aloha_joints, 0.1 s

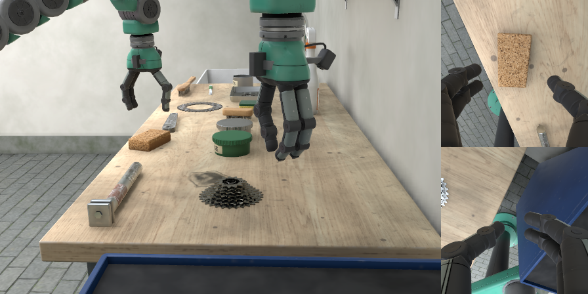R joints 27 5 -1 21 2 27 89, 501 -428 172, 0 0 -100, -43 -90 0, 24, tips 0 -21 146, 12 20 146, -12 20 147. L joints -6 21 0 2 -1 36 108, 798 153 110, 5 1 -100, 24 -97 0, 83, tips 0 51 146, 12 -49 147, -12 -49 147. Camera -90 -794 379, 75 60 -29, 62 -78 -2
[-0.099, 0.360, 0.007, 0.036, -0.022, 0.622, 1.892, 0.66, 0.000, 0.051, 0.146, 0.012, -0.049, 0.147, -0.012, -0.049, 0.147, 0.467, 0.090, -0.018, 0.360, 0.036, 0.478, 1.556, 0.19, 0.000, -0.021, 0.146, 0.012, 0.020, 0.146, -0.012, 0.020, 0.147]

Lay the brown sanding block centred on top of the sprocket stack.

[-0.101, 0.362, 0.010, 0.043, -0.018, 0.614, 1.890, 0.63, 0.000, 0.047, 0.146, 0.012, -0.047, 0.147, -0.012, -0.047, 0.147, 0.467, 0.090, -0.019, 0.360, 0.036, 0.478, 1.556, 0.19, 0.000, -0.021, 0.145, 0.012, 0.019, 0.146, -0.012, 0.020, 0.147]
